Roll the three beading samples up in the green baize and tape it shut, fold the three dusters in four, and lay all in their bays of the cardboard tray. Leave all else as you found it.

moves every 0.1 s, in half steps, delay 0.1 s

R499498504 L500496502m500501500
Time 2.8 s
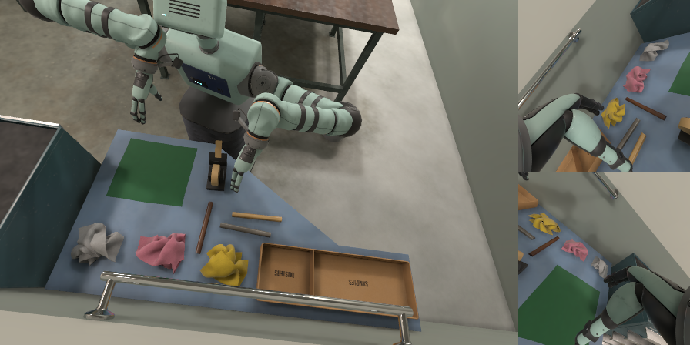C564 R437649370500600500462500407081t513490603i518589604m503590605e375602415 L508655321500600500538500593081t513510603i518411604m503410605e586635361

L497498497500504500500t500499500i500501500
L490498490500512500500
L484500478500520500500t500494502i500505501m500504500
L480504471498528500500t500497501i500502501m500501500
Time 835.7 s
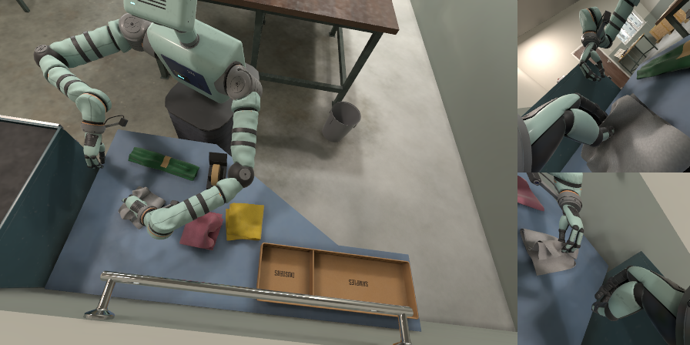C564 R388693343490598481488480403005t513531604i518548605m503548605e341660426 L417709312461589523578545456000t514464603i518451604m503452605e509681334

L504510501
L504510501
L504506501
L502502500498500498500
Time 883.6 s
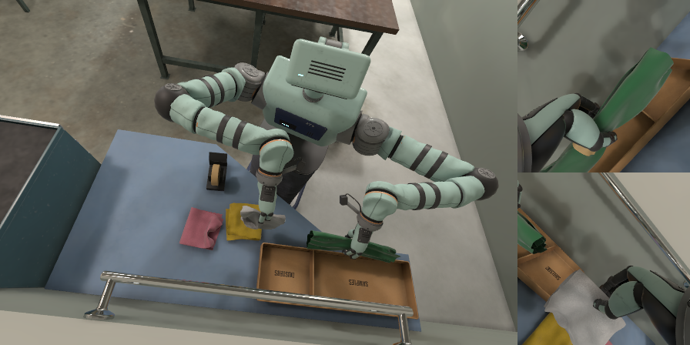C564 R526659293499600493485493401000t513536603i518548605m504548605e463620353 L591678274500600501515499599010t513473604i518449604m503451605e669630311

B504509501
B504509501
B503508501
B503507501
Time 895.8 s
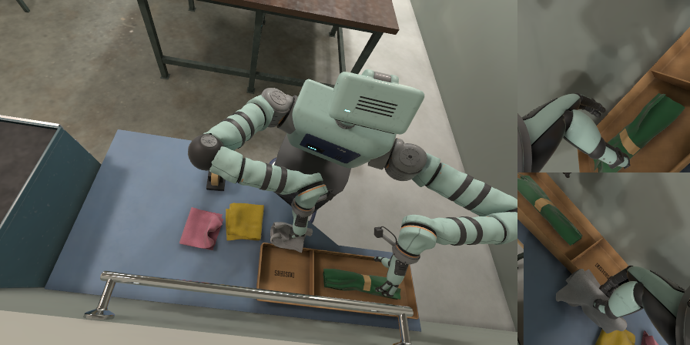C564 R555689291502598520488521403000t513535603i518547605m504548605e485630324 L616683254500600500512500599074t513504604i518418606m504417605e694632288

hold
hold
hold
R500488508
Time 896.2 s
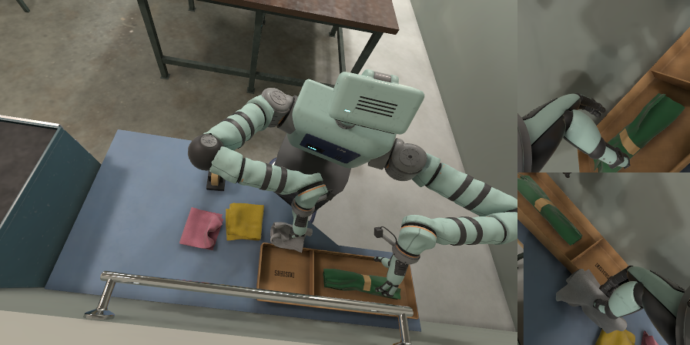C564 R555689291502598520488521403000t513535603i518547605m504548605e485630324 L616683254500600500512500599074t513504604i518418606m504417605e694632288

R501478515
R501470521
R502466527
R501464531
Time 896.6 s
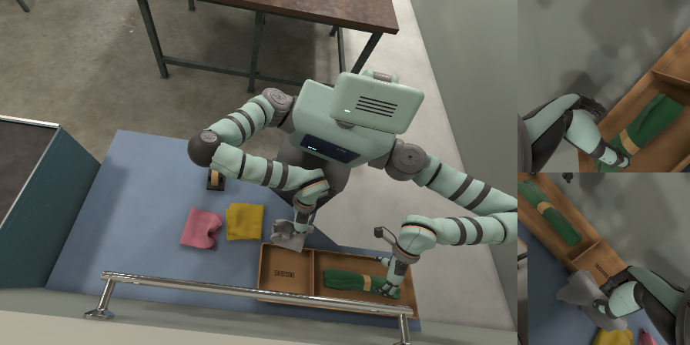C564 R556685294502598520488520403000t513535603i518547605m504548605e485626326 L616683254500600500512500599074t513504604i518418606m504417605e694632288

R501466531
R503472525
R502482519
R500490510
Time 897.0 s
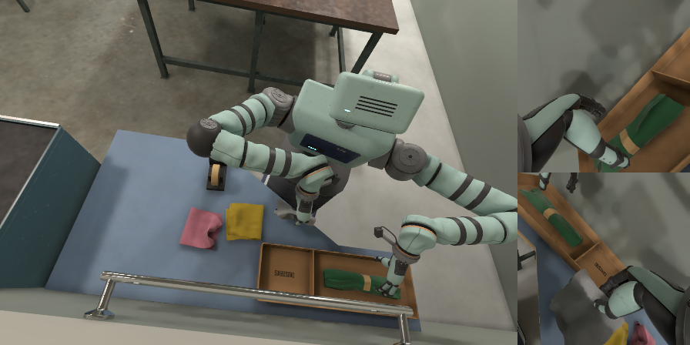C564 R556678300502598520488520403000t513535603i518547605m504548605e485620329 L616683255500600500512500599074t513504604i518418606m504417605e694632288

hold
hold
hold
hold
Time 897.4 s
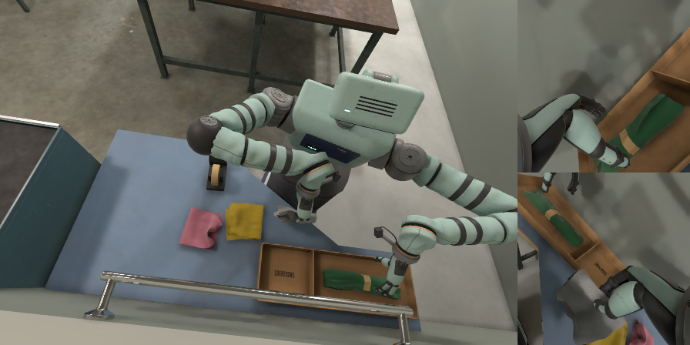C564 R556677301502598520488521403000t513535603i518547605m504548605e485619329 L616684254500600500512500599074t513504604i518418606m504417605e694632288

hold
hold
hold
hold
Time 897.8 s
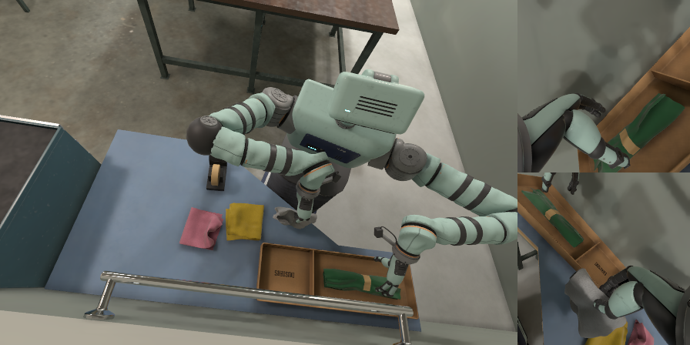C564 R556677301502598520488521403000t513535603i518547605m504548605e485619329 L616683254500600500512500599074t513504604i518418606m504417605e694632288

hold
hold
hold
hold
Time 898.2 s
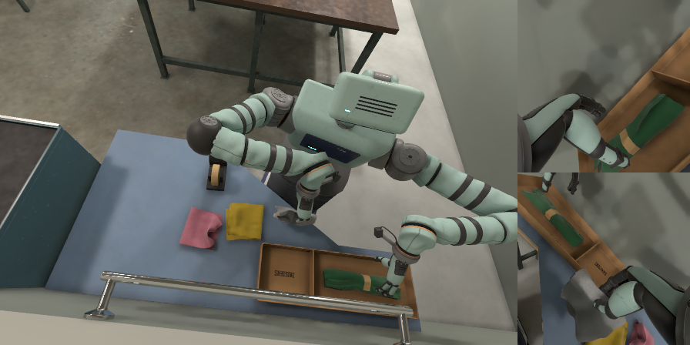C564 R556677301502598520488521403000t513535603i518547605m504548605e485619329 L616683254500600500512500599074t513504604i518418606m504417605e694632288

hold
hold
hold
hold
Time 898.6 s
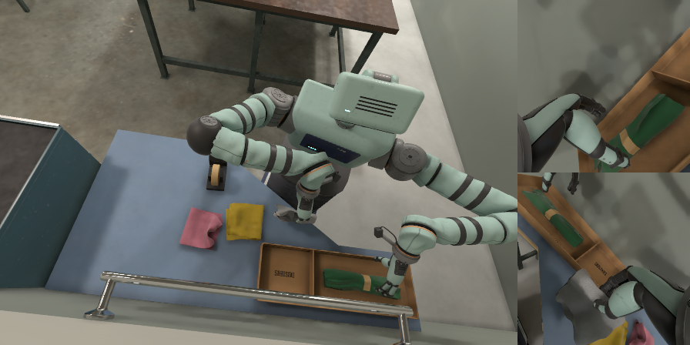C564 R556677301502598520488521403000t513535603i518547605m504548605e485619329 L616683254500600500512500599074t513504604i518418606m504417605e694632288

hold
hold
hold
hold
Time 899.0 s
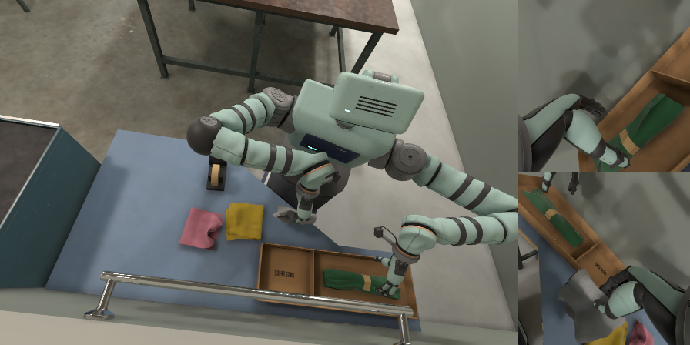C564 R556677301502598520488521403000t513535603i518547605m504548605e485619329 L616683254500600500512500599074t513504604i518418606m504417605e694632288

hold
hold
hold
hold
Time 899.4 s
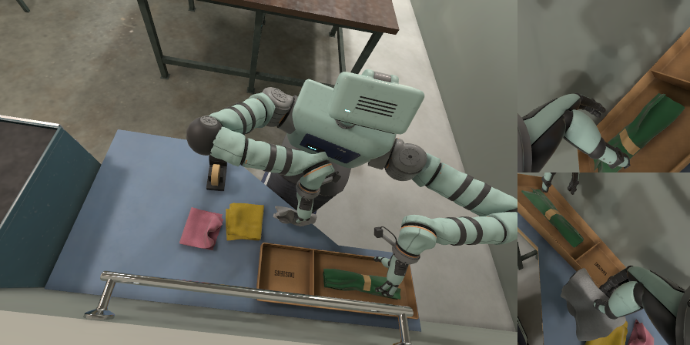C564 R556677301502598520488521403000t513535603i518547605m504548605e485619329 L616683254500600500512500599074t513504604i518418606m504417605e694632288

hold
hold
hold
hold
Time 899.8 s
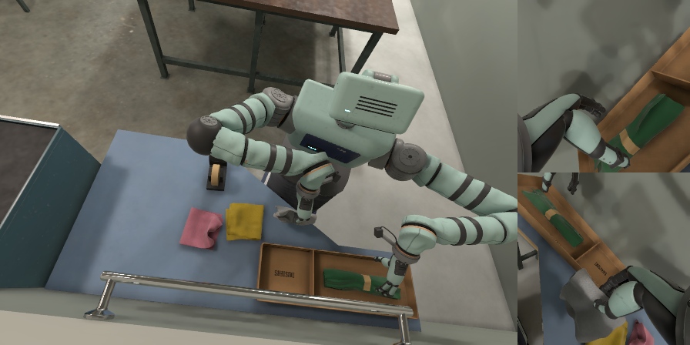C564 R556677301502598520488521403000t513535603i518547605m504548605e485619329 L616683254500600500512500599074t513504604i518418606m504417605e694632288

hold
hold
hold
hold
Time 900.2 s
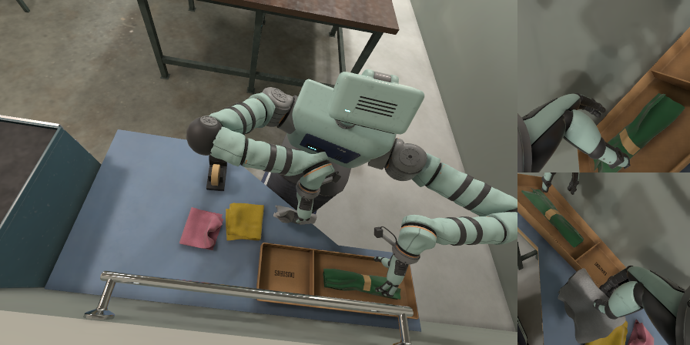C564 R556677301502598520488521403000t513535603i518547605m504548605e485619329 L616683254500600500512500599074t513504604i518418606m504417605e694632288

hold
hold
hold
hold
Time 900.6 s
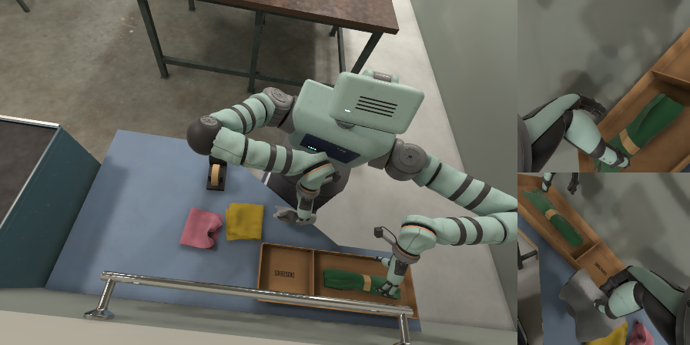C564 R556677301502598520488521403000t513535603i518547605m504548605e485619329 L616683254500600500512500599074t513504604i518418606m504417605e694632288

hold
hold
hold
hold
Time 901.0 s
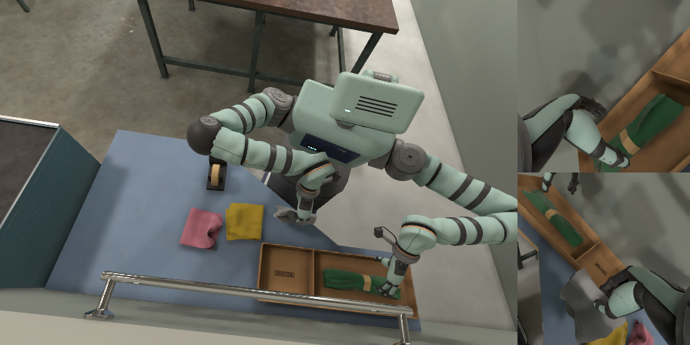C564 R556677301502598520488521403000t513535603i518547605m504548605e485619329 L616683254500600500512500599074t513504604i518418606m504417605e694632288

hold
hold
R499504494
R498512483
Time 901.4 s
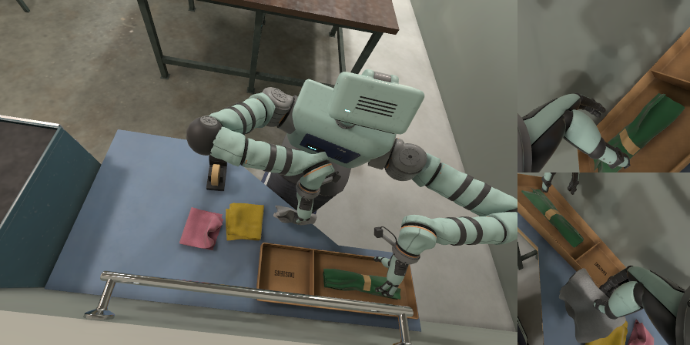C564 R556677300502598520488520403000t513535603i518547605m504548605e485619329 L616683254500600500512500599074t513504604i518418606m504417605e694632288

R497518475
R497520467
R496522462
R496522464
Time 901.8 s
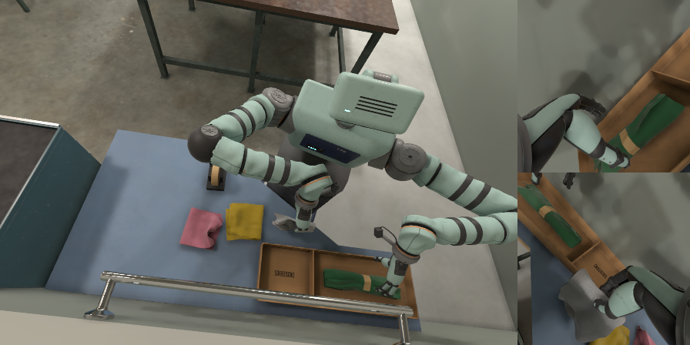C564 R556682293502598521488521403000t513535603i518547605m504548605e486623326 L616683254500600500512500599074t513504604i518418606m504417605e694632288

R496520464
R496520462e499540485
R496518462
R497518460
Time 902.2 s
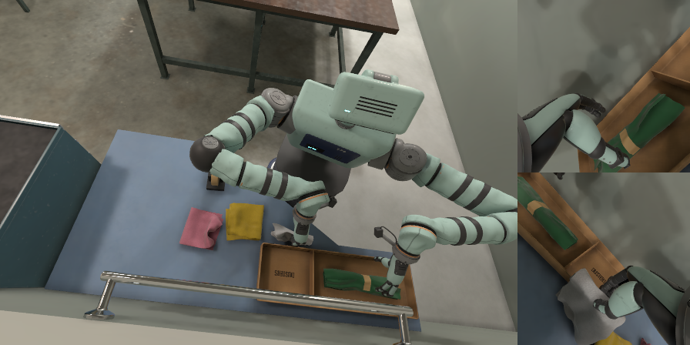C564 R555688284502598521488521403000t513535603i518547605m504548605e486630323 L616684255500600500512500599074t513504604i518418606m504417605e694632288

R497516460
R496516462
R494516462
R495518460
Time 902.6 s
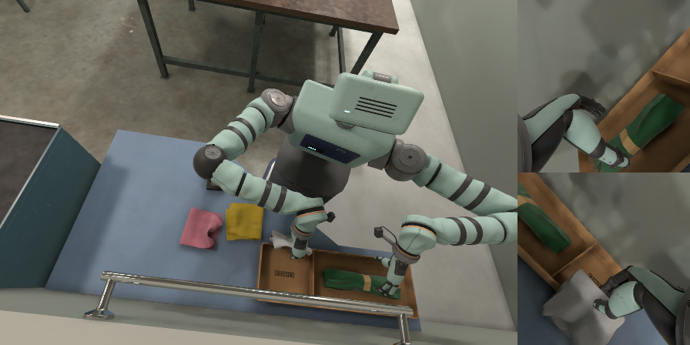C564 R554692275502598521488521403000t513535603i518547605m504548605e488636320 L616683254500600500512500599074t513504604i518418606m504417605e694632288

R495518460
R494518462
R494518462
R494518462
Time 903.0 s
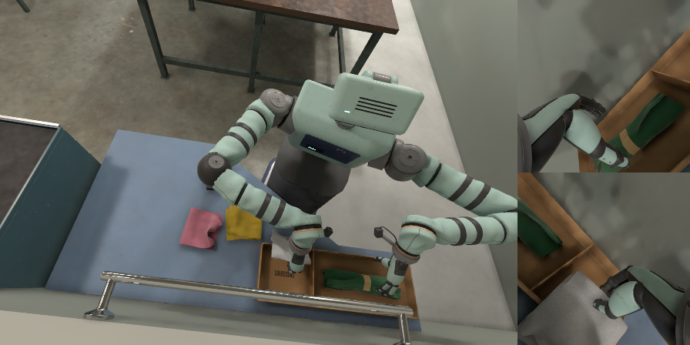C564 R553697265502598521488521403000t513535603i518547605m504548605e490641318 L616683254500600500512500599074t513504604i518418606m504417605e694632288

R494520464
R496522464
R495524466
R495524468
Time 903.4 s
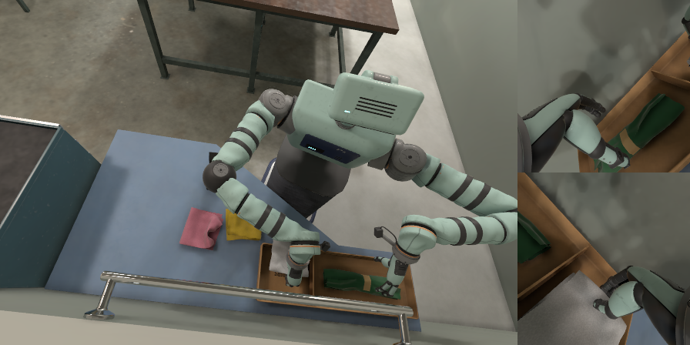C564 R552702257502598521488521403000t513535603i518547605m504548605e493647315 L616683254500600500512500599074t513504604i518418606m504417605e694632288

R495518474
R498512483
hold
hold
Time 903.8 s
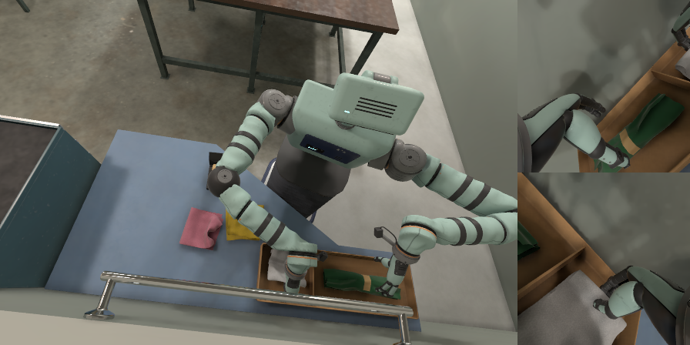C564 R551707251502598521488521403000t513535603i518547605m504548605e496651314 L616683254500600500512500599074t513504604i518418606m504417605e694632288

R498496502
hold
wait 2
R500500502498500500500
R498504498
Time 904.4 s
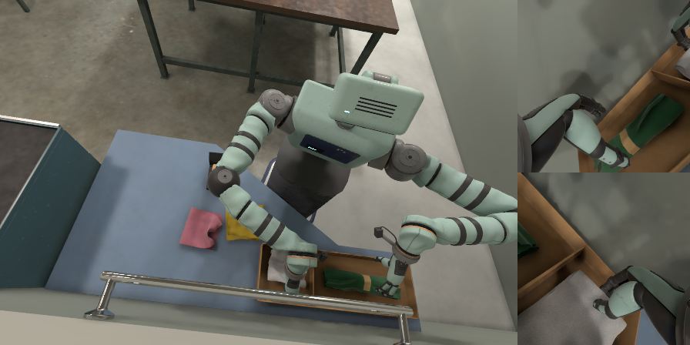C564 R551707251502598521488521403000t513535603i518547605m504548605e496651314 L616683254500600500512500599074t513504604i518418606m504417605e694632288

R499508496496500499500
R499510494494500501500
R497510493494500501500
R497510493494500501500
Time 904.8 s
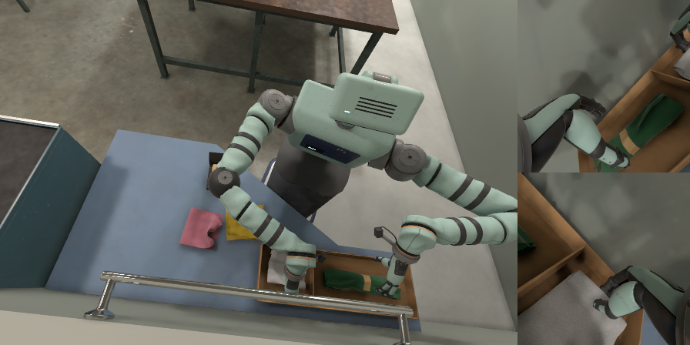C564 R551709249502598518488518402000t513535603i518547605m504548605e497653314 L616683254500600500512500599074t513504604i518418606m504417605e694632288

R499512496492500500500
R498512498492500500500
R498510498494500501500
R498506498494500501500
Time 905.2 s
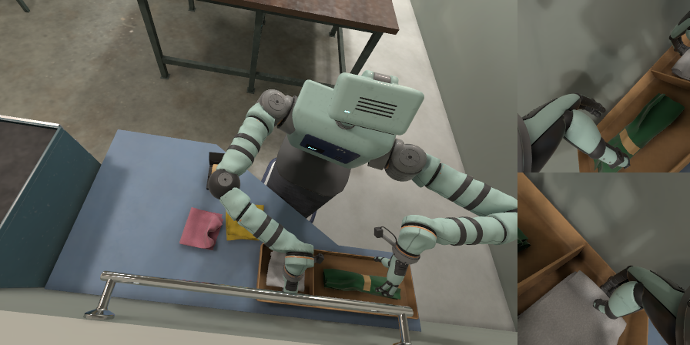C564 R551712247502599513488513402000t513536603i518547605m504548605e496655314 L616683254500600500512500599074t513504604i518418606m504417605e694632288

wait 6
Rt501507498i499493498
R499496504t500502499i499497499m500498499
Rt500494501i500503500m500503500
Rt499491501i500505500m500504500
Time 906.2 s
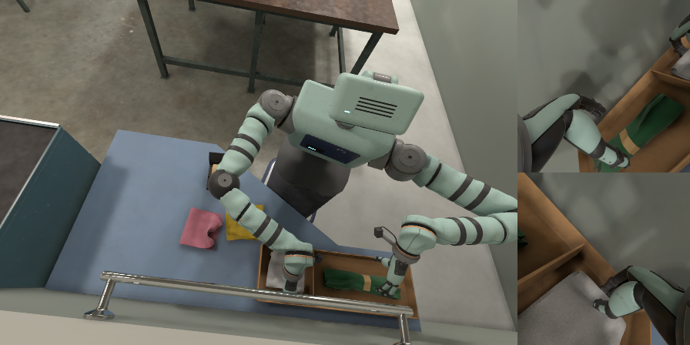C564 R551713247501599510488510401000t513535603i518548605m504548605e496656314 L616683254500600500512500599074t513504604i518418606m504417605e694632288

R500494502t500491502
Rt500495501
R499496504t500496500i500503500m500503500
R499496504
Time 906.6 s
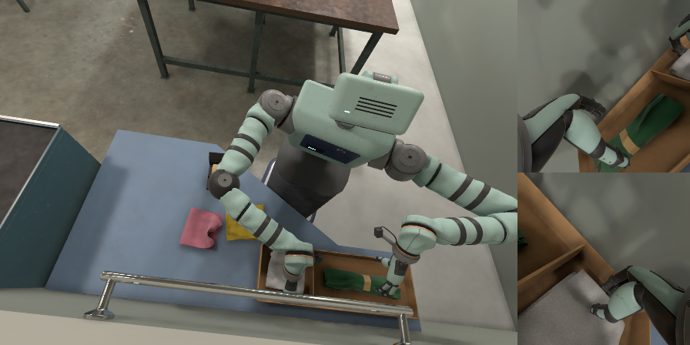C564 R551713247501599510488510401013t513526605i518552605m504552605e496656314 L616683254500600500512500599074t513504604i518418606m504417605e694632288

Rt500495500i500505501m500505501
R499494504i500504500
R499492504t500495500i500505500m500505500
R499492504
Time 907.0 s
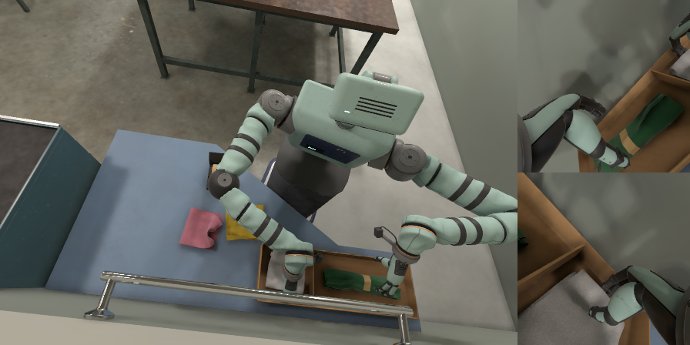C564 R551713247501599510488510401022t513522605i518557605m504557606e496656314 L616683254500600500512500599074t513504604i518418606m504417605e694632288

R499492504t500496500i500504500m500504500
R501492506t500496500i500504500m500504500
R501490506t500495500i500504500m500504500
R499488504t500496500i500504500m500504500
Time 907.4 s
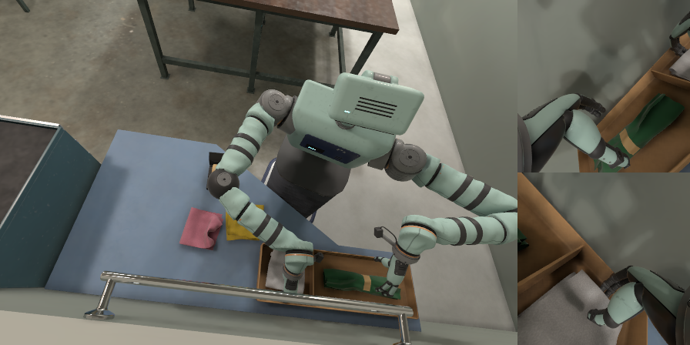C564 R551712247501600510488510401031t512518604i518561605m504561605e496655314 L616683254500600500512500599074t513504604i518418606m504417605e694632288

R499488504t500496500i500504500m500504500
R499486504t500496500i500504500m500504500
R500482502t500496500i500504500m500504500
R500476502t500495500i500504500m500504500
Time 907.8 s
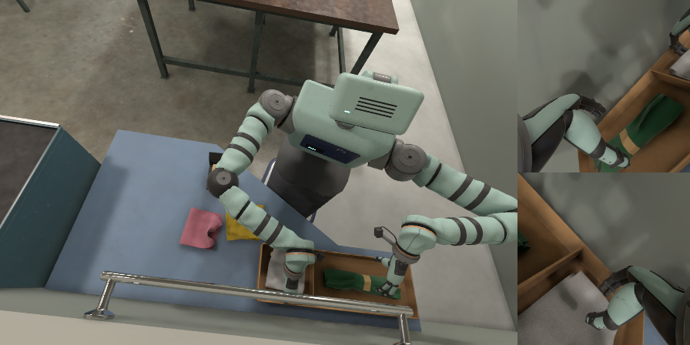C564 R551709248501600510488510401041t512513604i518566605m504566605e495654314 L616683254500600500512500599074t513504604i518418606m504417605e694632288

R500472502t500496500i500504500m500504500
R500468502t500496500i500504500m500504500
R499464504i500502500m500502500
R498462510498500500500
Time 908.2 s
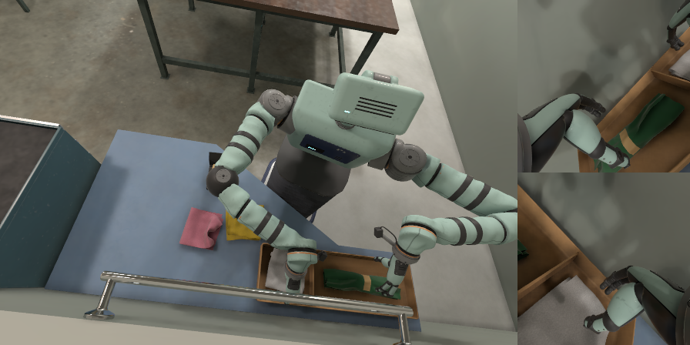C564 R551704248501600510488510401051t512508604i518571605m504571605e495651314 L616683254500600500512500599074t513504604i518418606m504417605e694632288

R497458516496500501500t501500500i500499500m500499500
R496452520
R495456521498500500500t500501500
R498466518498500500500t500501500i500499500
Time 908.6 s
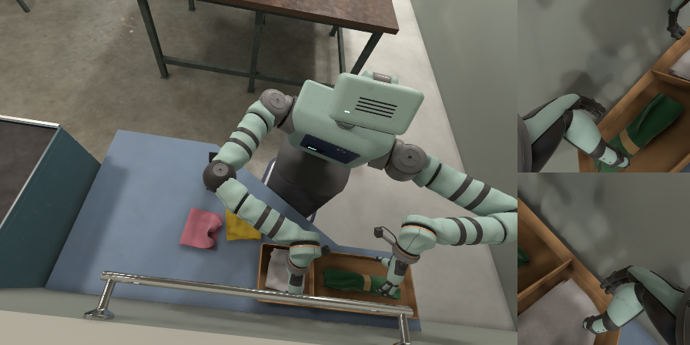C564 R550695250501600508488508401052t513507604i518571605m504571605e493645316 L616683254500600500512500599074t513504604i518418606m504417605e694632288

R497476512
hold
hold
hold
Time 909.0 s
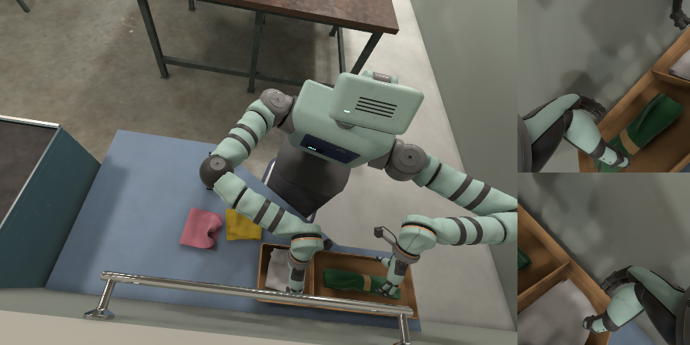C564 R550690252501600507488507401051t513508604i518571605m504571605e492642317 L616683254500600500512500599074t513504604i518418606m504417605e694632288

R495498511500492500500m500499500
R491496521500484500500m500499500
R488496528498478500500t500505500i500497500m500498500
R486496534498472500500t500502500i500498500
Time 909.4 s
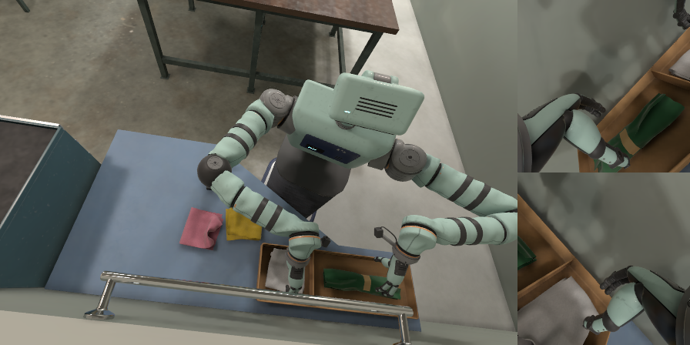C564 R549691254500600507494507400050t513508604i518571605m504571605e489643318 L617684254500600500512500599074t513504604i518418606m504417605e694632288

R484498535500470500500t500504500i500497500m500498500
R484498535500470500500t500501500i500499500m500499500
R484498535500468498500t499500500
R484496535500468498500t500501500i500499500
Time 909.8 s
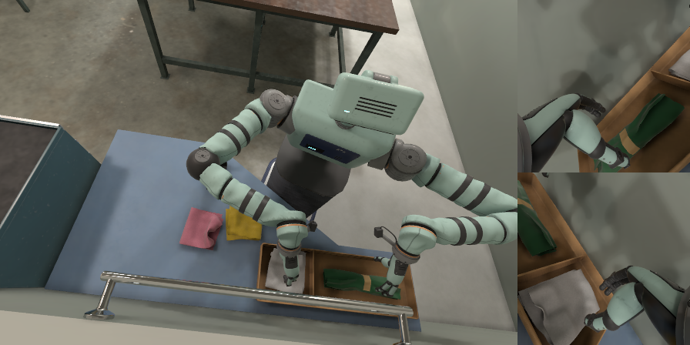C564 R546690261499600505516505402044t513511605i518568605m504569605e481645324 L616683254500600500512500599074t513504604i518418606m504417605e694632288

R484496535500470500500t500499500i500499500m500499500
R484498535500470500500t501500500
R484498535500468500500t500501500m500499500
R484496533500470500500t500501500
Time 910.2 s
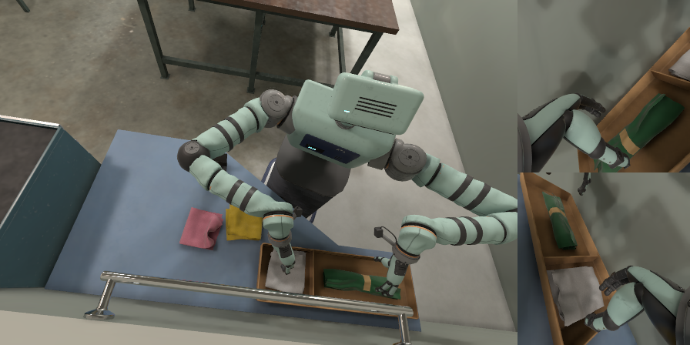C564 R543691269498600505540505408044t513511605i518567605m504568605e474648332 L616683254500600500512500599074t513504604i518418606m504417605e694632288

R484498535500470500500t500505500i500497500m500498500
R484498535502468500500t500501500i500499500
R484500535502470498500t500504500i500497500
R484502535500470498500t499500500i500499500
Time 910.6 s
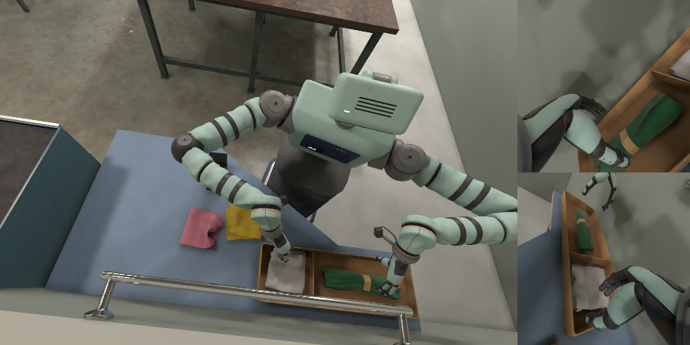C564 R539690276496600503561505421040t513514605i518565605m504566605e468650338 L616683255500600500512500599074t513504604i518418606m504417605e694632288

R484504535500470500500m500499500
R484508535502468500500t500501500
R484510535502468500500t501500500m500499500
R484512535500470500500
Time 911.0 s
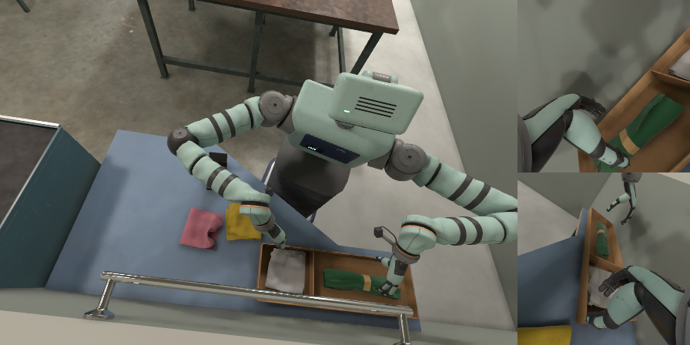C564 R536692284496600503578505438038t512514605i518564605m504565605e464652345 L616683255500600500512500599074t513504604i518418606m504417605e694632288

R486514536500470500500m500499500
R486516536502470500500
R486520536502468500500t500505500i500497500m500498500
R484522535500468500500t499501500i500498500 L500498502
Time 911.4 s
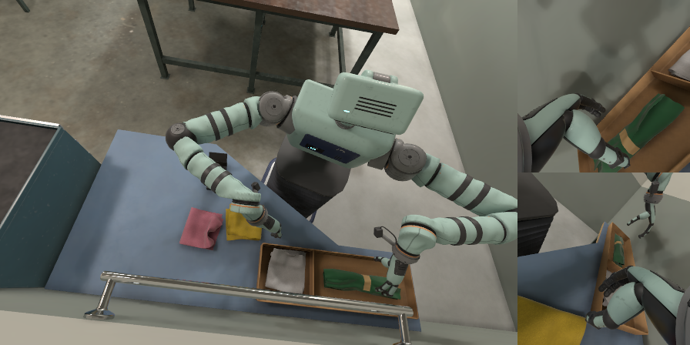C564 R532696292496600502590505458037t513515605i518564605m504565605e462655351 L616683255500600500512500599074t513504604i518418606m504417605e694632288

R486532536500470500500t500504500i500497500m500498500
R488540534502472500500t500499500i499500500m500499500
R490538526502476500500t500499500i500501500
R494532517500484500500i500501500
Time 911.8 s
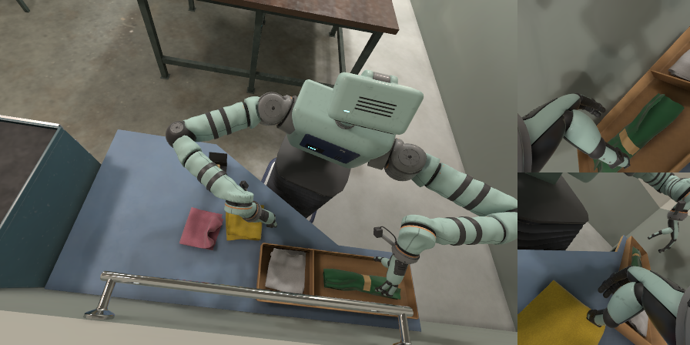C564 R529703299495600501598505480032t513517605i518562605m504562605e460660356 L616684255500600500512500599074t513504604i518418606m504417605e694633288

R498518510500492500500
hold
hold
hold
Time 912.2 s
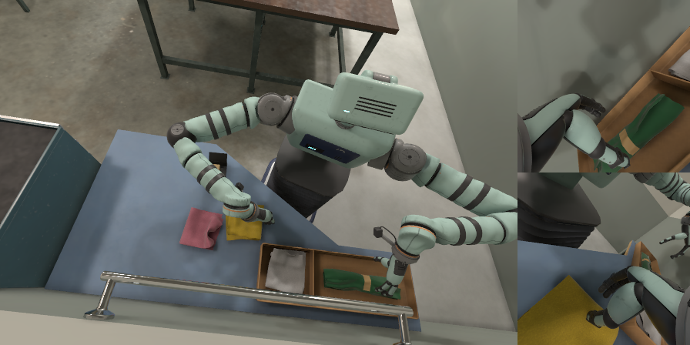C564 R528708301496600501599505488034t513516605i518563605m504562605e460663357 L616684255500600500512500599074t513504604i518418606m504417605e694633288

hold
hold
R500498500
hold
R502496500
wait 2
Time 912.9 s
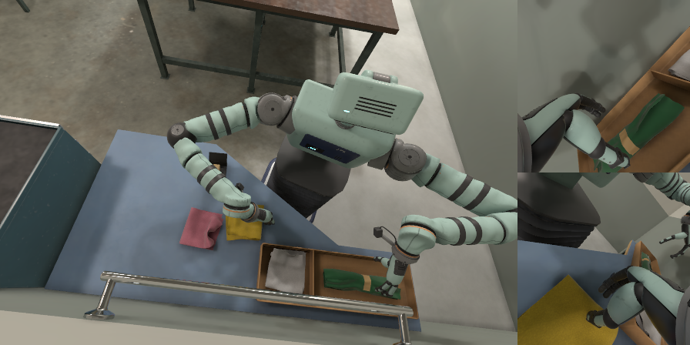C564 R528708301495600501599505488034t513516605i518563605m504562605e460663356 L616684255500600500512500599074t513504604i518418606m504417605e694633288

R500504502
R500514502
R501520504
R501524504
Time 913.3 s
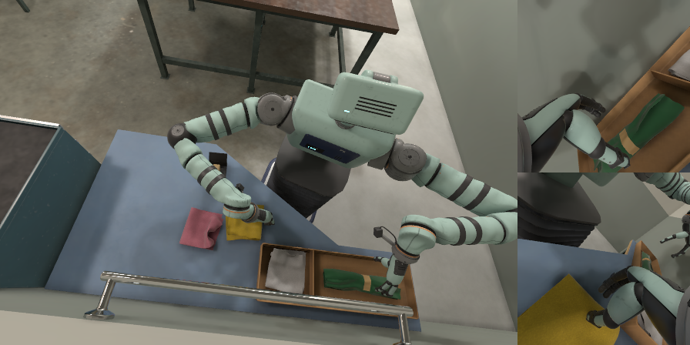C564 R529710301495600501599505488034t513516605i518563605m504562605e460664356 L616684255500600500512500599074t513504604i518418606m504417605e694633288

R502520502
R502512502
hold
R500500502
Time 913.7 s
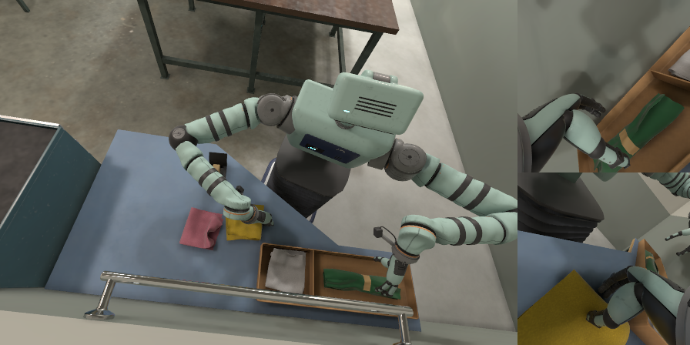C564 R529715301495600501599505488034t513516605i518563605m504562605e461666357 L616684255500600500512500599074t513504604i518418606m504417605e694633288

hold
hold
hold
R500498502
R500502502
